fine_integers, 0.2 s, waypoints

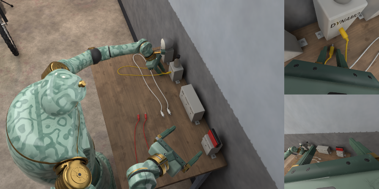R 480 -259 433, 88 41 -26, 41 -91 -4, 110. L 649 352 16, 44 -38 -81, -65 -76 0, 29. Base. Camera 241 -531 1226, 17 52 -84, 95 -30 0
47993,-25873,43289,-22370,-4479,-17069,11000,64917,35184,1560,26314,-9779,8415,2918,0,0,0

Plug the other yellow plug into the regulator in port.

47941,-25880,43329,-22362,-4479,-17079,11000,64947,35181,1510,26343,-9791,8436,2900,9,3,-2
